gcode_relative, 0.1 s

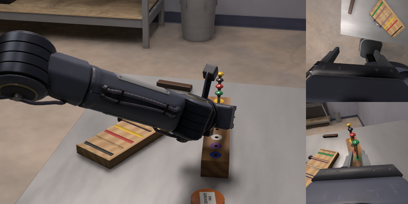R 702 127 71, 22 89 -40, 97 -23 0, 25. L 400 335 310, 0 0 -100, 0 -100 0, 110. Camera 705 -888 607, -13 88 -45, 99 14 -1

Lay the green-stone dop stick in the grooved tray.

T1 G91 G1 X0.0 Y0.0 Z0.0 A-0.1 B0.1 C0.1 S24.8
